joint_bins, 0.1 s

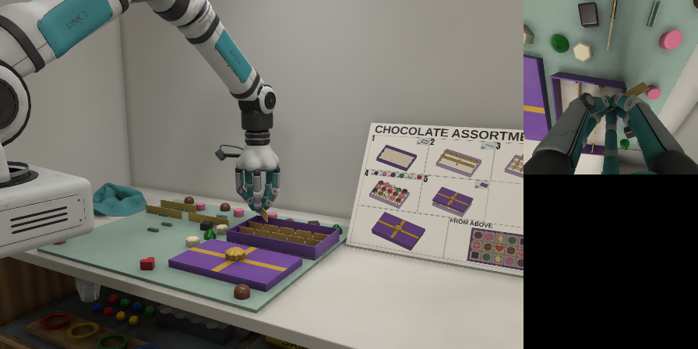R joints -4 49 82 0 49 38, 684 44 74, 0 0 -100, 83 -56 0, 8, tips 0 -10 146, 10 -3 148, 7 11 147, -7 11 147, -10 -3 148. Torso joints 734. Base. Camera -185 -714 401, 74 64 -21, 65 -76 -1

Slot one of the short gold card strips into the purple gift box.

135 127 130 128 127 149 0 128 128 128 128 128 128 128 128 128 128 128 128 128 128 128 128 128 128 128
